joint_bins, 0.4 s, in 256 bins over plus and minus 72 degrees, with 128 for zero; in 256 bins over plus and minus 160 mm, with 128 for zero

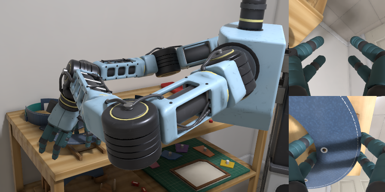R joints 67 -7 -73 56 60 -93 -86, 500 74 853, 0 0 -100, -82 58 0, 63, tips 18 -40 131, 19 39 131, -19 39 131, -19 -40 131. L joints 63 67 -67 120 62 -80 -28, 492 272 922, 37 3 -93, -19 98 -5, 40, tips 19 28 131, 19 -28 131, -19 -28 131, -19 28 131. Torso joints 680. Base. Camera 20 945 1365, 30 -89 -34, -94 -34 5

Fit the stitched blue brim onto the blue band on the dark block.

130 129 127 129 131 128 128 110 128 128 128 128 128 128 128 128 128 128 128 128 128 128 128 128 128 128 128 92 128 128 128 128 128 128 128 128 128 128 128 128 128 128 128 128
